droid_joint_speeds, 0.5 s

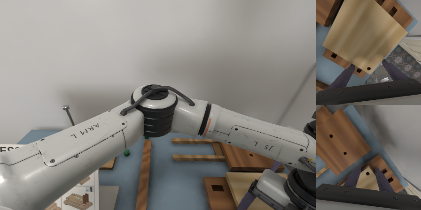R joints 106 27 -124 75 -69 69 59, 561 -198 81, 2 -1 -100, -33 -94 0, 52. L joints 89 -12 -95 73 -82 88 66, 359 -129 80, -13 5 -99, -33 -95 0, 106. Torso joints 362. Base. Camera 149 41 530, 73 38 -56, 47 -89 0

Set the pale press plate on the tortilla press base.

[-0.04, -0.01, 0.00, -0.03, 0.01, -0.01, -0.01, 0.61, -0.02, -0.02, -0.02, -0.04, 0.00, 0.01, -0.01, 0.19, 0.000, 0.000, 0.000, 0.000]
